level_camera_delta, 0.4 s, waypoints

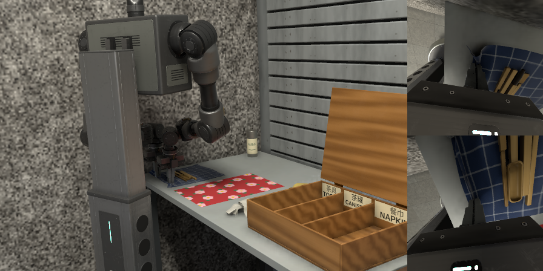R -181 624 2022, -6 99 11, 87 0 49, 2. L -249 625 2133, 0 100 0, 87 0 49, 2. Base. Camera 639, -1 21 98, 100 6 0

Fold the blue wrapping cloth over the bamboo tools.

R509471505500501500498 L513473508500500500498 B500500501
